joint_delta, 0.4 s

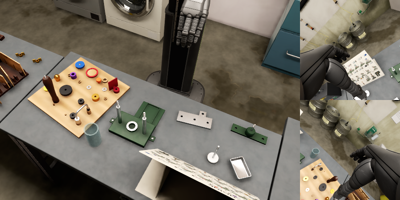R joints -13 126 29 112 103 -58 43, 484 -287 514, 0 0 -100, 100 0 0, 81, tips 13 -10 103, 18 89 104, 3 90 105, -11 90 102, -24 88 86. L joints 137 35 -117 98 95 -68 60, 547 132 526, 0 0 -100, -100 0 0, 81, tips 13 10 103, 18 -89 104, 3 -90 105, -11 -90 102, -24 -88 86. Torso joints 805. Base. Camera 1115 235 985, -56 -20 -81, -35 93 2

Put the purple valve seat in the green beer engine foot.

R502499500501500499500500 L501500500503499499503500 B570498467
